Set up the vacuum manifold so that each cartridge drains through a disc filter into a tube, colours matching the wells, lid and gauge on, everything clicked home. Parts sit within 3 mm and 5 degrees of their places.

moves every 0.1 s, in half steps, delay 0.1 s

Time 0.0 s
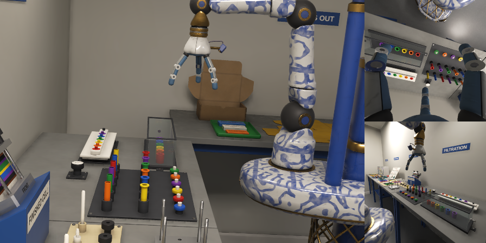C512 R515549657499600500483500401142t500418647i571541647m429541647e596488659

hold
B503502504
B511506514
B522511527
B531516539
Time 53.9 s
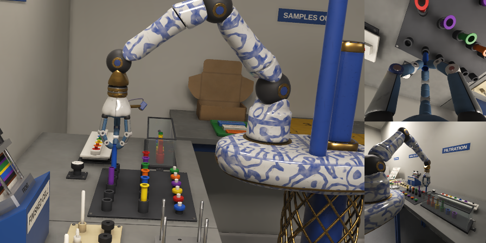C512 R457590614500600500505500400011t500487646i511506646m487507645e526486619

R519426553t500510495i488493493m511493494
R526446578t500511494i486492492m513492493
R530464593i485492491m514492492e530470537
R534478601t500509495i488493493m512494494
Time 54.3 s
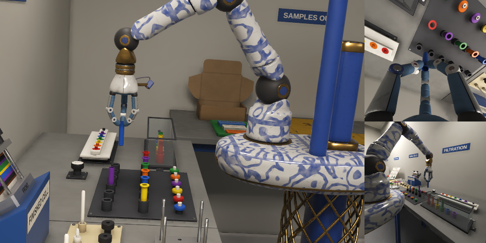C512 R462578630499600500505500400010t500488646i511506646m487507645e533478627

R535486602t500510495i487492492m513493493
R535490602t500509496i488493493m512493494
R535492602t500508496i490494494m510494495
R535492603t500507497i490495495
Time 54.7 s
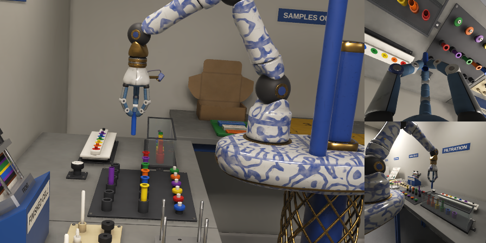C512 R469575652499600499505500400010t500487646i511506646m487507646e538473636

R535492603m509495495
R535494602
R535498602e500498526
R535502602
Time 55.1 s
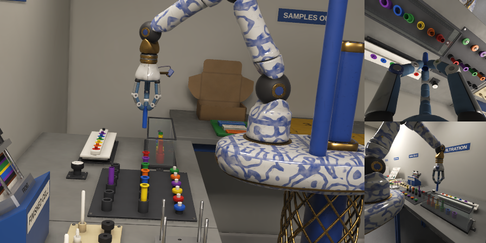C512 R476574674499600500505500400011t500487646i511506646m487507646e540472643

R535508602
R535518602t500508496
R533528596
R529548581
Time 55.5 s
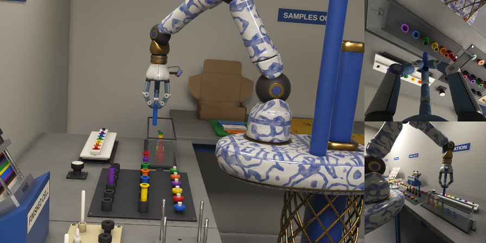C512 R484579698500600500505500400011t500487646i511506646m487507646e537474651

R521564563i491494494
R512564538t500509495i489493493m511494494
R505550513500500500500t500510495i487492492m513493493
R502528501t500511494i486492492m514492492
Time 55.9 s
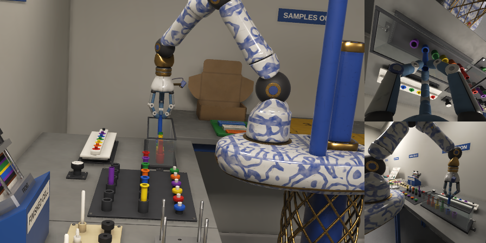C512 R487591705500600500505500400010t500488646i511506646m487507646e530479658

R500512500t500509495i488493493m512493493
R500504500t500507496i491494495m509495495
R500502500
hold
